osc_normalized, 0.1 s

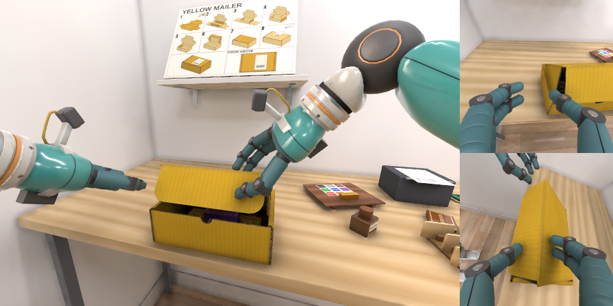R 496 66 945, 16 66 -73, 94 12 32, 44, tips 0 -31 145, 12 30 146, -12 32 146. L 464 276 931, 86 -11 -50, -12 -99 0, 39, tips 0 29 145, 12 -28 147, -12 -27 146. Base. Head 13 15. Camera 198 21 1068, 94 22 -25, 22 -97 0

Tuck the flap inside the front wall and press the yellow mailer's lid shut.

[0.004, -0.001, -0.009, -0.006, -0.082, 0.006, 0.60, 0.000, 0.000, 0.000, 0.000, 0.000, 0.000, 0.000, 0.000, 0.000, 0.000, 0.000, 0.000, 0.000, 0.000, 0.000, 0.37, 0.000, 0.000, 0.000, 0.000, 0.000, 0.000, 0.000, 0.000, 0.000, 0.000, 0.000, 0.000, 0.000, 0.000]
